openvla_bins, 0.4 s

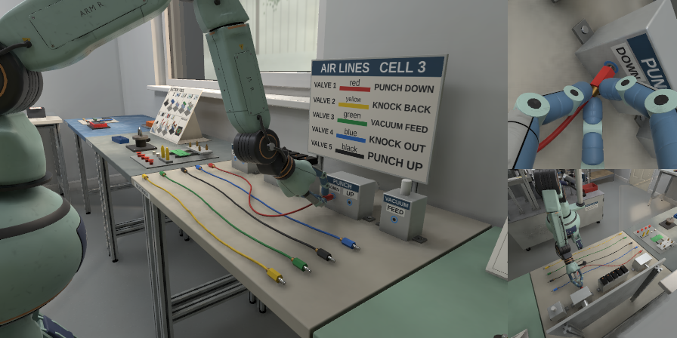R 167 71 850, 65 47 60, 74 -18 -65, 7, tips 0 -9 148, 14 8 147, -8 5 148. Base. Camera 349, 0 -96 -28

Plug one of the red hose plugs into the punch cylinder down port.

130 127 128 128 128 128 0 128 128 128 128 128 128 128 128 128 128 128 128
